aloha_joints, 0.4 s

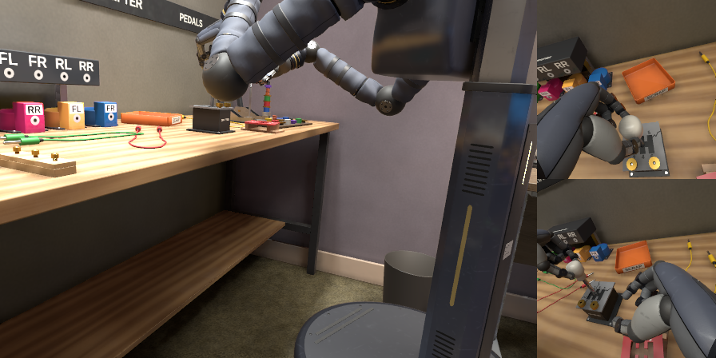R joints 40 13 -25 89 70 -70 28, 568 29 914, -33 75 -57, 91 41 0, 17, tips 15 25 125, 15 69 125, 6 44 74, -10 40 66, -21 39 60. L joints 43 26 -28 117 16 -111 77, 569 195 932, 22 -26 -94, -76 -65 0, 16, tips 15 -25 124, 14 -70 125, 6 -44 68, -10 -40 60, -21 -40 54. Torso joints 609. Base. Camera -359 845 882, 70 -68 -22, -68 -73 7
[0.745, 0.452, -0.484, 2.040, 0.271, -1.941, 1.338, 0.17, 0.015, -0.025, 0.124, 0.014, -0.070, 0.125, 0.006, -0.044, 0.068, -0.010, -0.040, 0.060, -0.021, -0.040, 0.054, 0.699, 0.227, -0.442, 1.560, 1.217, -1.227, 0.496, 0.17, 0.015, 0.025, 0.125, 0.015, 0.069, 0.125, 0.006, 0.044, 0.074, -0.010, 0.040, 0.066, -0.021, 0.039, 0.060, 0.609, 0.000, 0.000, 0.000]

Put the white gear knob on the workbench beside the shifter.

[0.755, 0.451, -0.479, 2.043, 0.276, -1.953, 1.335, 0.02, 0.017, -0.040, 0.120, 0.017, -0.056, 0.121, 0.006, -0.044, 0.064, -0.010, -0.040, 0.057, -0.021, -0.040, 0.052, 0.699, 0.227, -0.442, 1.560, 1.216, -1.227, 0.497, 0.17, 0.015, 0.024, 0.125, 0.015, 0.069, 0.126, 0.006, 0.044, 0.074, -0.010, 0.040, 0.066, -0.022, 0.039, 0.060, 0.609, 0.000, 0.000, 0.000]
